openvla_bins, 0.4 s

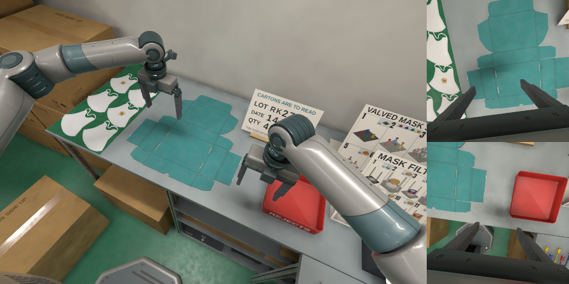R 134 140 616, -9 60 80, 91 37 -18, 105. L -197 -129 807, -6 58 81, 91 37 -19, 128. Base. Camera 750, 7 -60 -80

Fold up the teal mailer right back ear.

99 83 177 130 127 129 179 124 139 150 130 130 129 255 128 128 128
